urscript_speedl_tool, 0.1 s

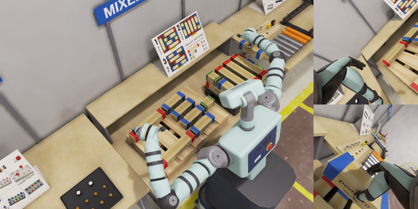R 561 1373 1509, 0 100 1, 76 -1 65, 50, tips 12 8 105, 17 71 105, 4 71 106. L -181 1179 686, 0 100 0, 67 0 -74, 81, tips 13 10 103, 18 -89 104, 3 -90 105. Base. Camera 1674, -7 80 60, 100 9 0

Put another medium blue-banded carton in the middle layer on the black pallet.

speedl(in_tool([0.000, 0.000, 0.000, 0.00, 0.00, 0.00]), a=5) # right
rq_move(142) # right
set_thumb([0.000, 0.000, 0.000]) # right
set_index([0.000, 0.000, 0.000]) # right
set_middle([0.000, 0.000, 0.000]) # right
speedl(in_tool([0.000, 0.000, 0.000, 0.00, 0.00, 0.00]), a=5) # left
rq_move(0) # left
set_thumb([0.000, 0.000, 0.000]) # left
set_index([0.000, 0.000, 0.000]) # left
set_middle([0.000, 0.000, 0.000]) # left
set_base([0.000, 0.000, 0.00])
